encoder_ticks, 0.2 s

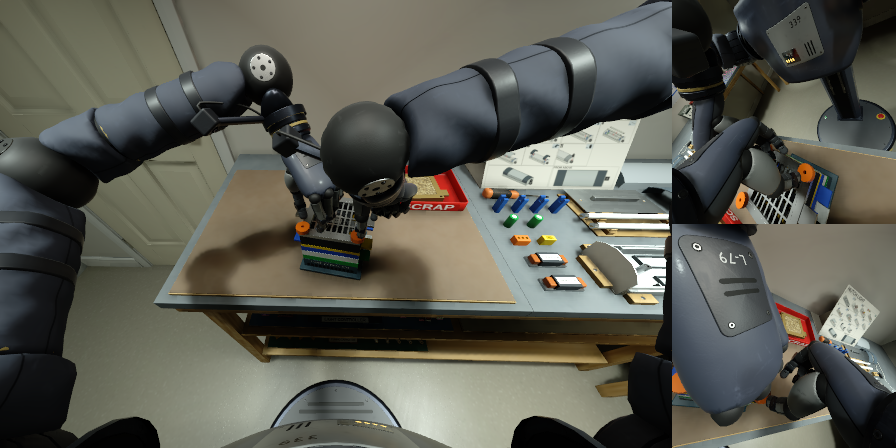R joints 125 21 -98 126 91 -99 130, 398 -62 174, 0 0 -100, 87 -49 0, 20, tips 19 20 126, 15 67 126, 6 44 74, -10 40 66, -21 40 60. L joints 97 29 -79 97 132 -90 -67, 401 40 176, 0 0 -100, 77 64 0, 19, tips 19 -21 125, 15 -67 125, 6 -43 74, -9 -40 66, -22 -39 59. Torso joints 616. Base. Head 0 48. Camera 129 0 466, 67 0 -74, 0 -100 0
3476,2288,927,3487,3088,921,3526,20,19,20,126,15,67,126,6,44,74,-10,40,66,-21,40,60,3148,2384,1151,3153,3555,1029,1288,19,19,-21,125,15,-67,125,6,-43,74,-9,-40,66,-22,-39,59,616,0,0,2048,2047,2594

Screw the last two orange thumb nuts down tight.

3471,2295,947,3507,3061,951,3457,23,15,20,125,15,72,126,6,44,74,-10,40,66,-20,40,60,3160,2433,1140,3187,3548,1079,1352,23,16,-21,124,15,-73,125,6,-43,74,-10,-40,66,-21,-39,59,617,0,0,2048,2046,2594
